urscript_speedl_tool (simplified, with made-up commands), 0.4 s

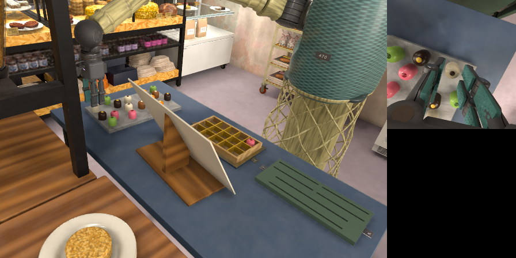R -309 517 950, 0 100 -1, -70 1 71, 32. Camera 586, 5 54 84, 100 -10 0

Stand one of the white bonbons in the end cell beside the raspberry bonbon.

speedl(in_tool([0.000, 0.002, 0.033, -0.01, -0.01, 0.00]), a=5)
rq_move(181)
